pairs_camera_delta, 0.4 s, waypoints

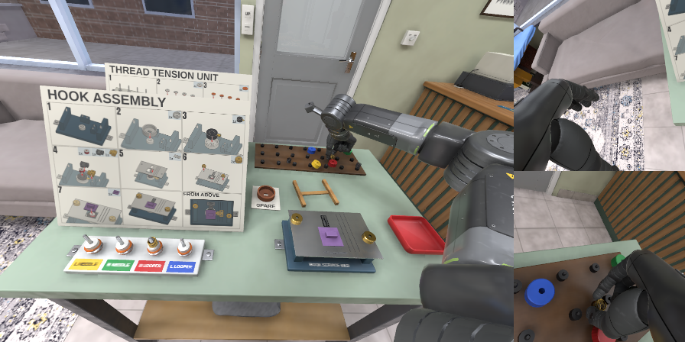R 272 -59 708, -8 76 65, 75 -38 54, 2, tips 15 35 124, 16 60 124, 6 44 70, -9 40 62, -22 39 57. L -496 26 69, -8 76 64, 48 59 -65, 96, tips 15 12 123, 21 -106 124, 4 -106 125, -13 -107 122, -28 -104 102. Base. Head -29 32. Camera 415, 8 -76 -64

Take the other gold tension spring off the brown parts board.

R: position x=-17 y=-12 z=-50 rotation rx=+0.3 ry=-3.8 rz=-3.3 grip=-1 thumb thumb_x=+0 thumb_y=+1 thumb_z=+0 index index_x=+0 index_y=+0 index_z=+0 middle middle_x=+0 middle_y=+0 middle_z=+0 ring ring_x=+0 ring_y=+0 ring_z=+0 little little_x=+0 little_y=+0 little_z=+0 | L: position x=+0 y=+0 z=-1 rotation rx=+0.1 ry=+0.0 rz=+0.0 | base forward=+0 left=+0 turn_left=+0.0 | head pan=+0.8 tilt=+0.1
